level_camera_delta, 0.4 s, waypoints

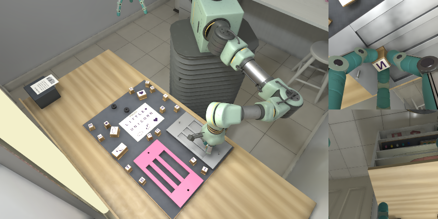R -181 646 1111, 0 100 0, 13 0 -99, 142, tips 0 -82 147, 71 41 147, -71 41 147. L 178 831 395, 1 100 2, -71 -1 71, 16, tips 0 14 147, 15 -8 147, -15 -8 147. Base. Camera 882, -1 82 57, 100 1 0

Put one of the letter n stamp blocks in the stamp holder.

R500500500500500500500 L499496500500499500510t500506500i505498500m496498500 B500500500
